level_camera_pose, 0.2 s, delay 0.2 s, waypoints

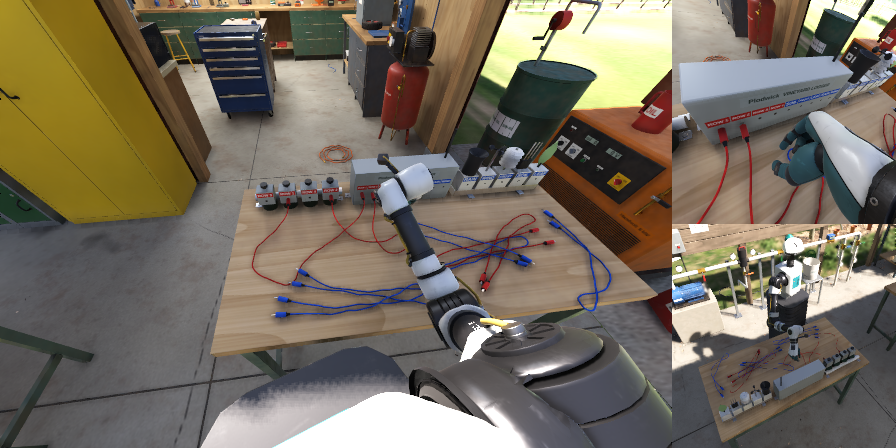R 186 534 565, -31 93 18, 64 7 76, 10, tips 15 29 124, 15 64 125, 7 44 74, -10 40 66, -21 39 60. Base. Head -22 48. Camera 635, 0 75 66, 100 0 0
R546633391469593518564507576010t500500500i500500500m500500500r500500500l500500500 B500500500 E500500

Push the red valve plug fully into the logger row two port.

R545634391477597504542507590009i499501500l500501499
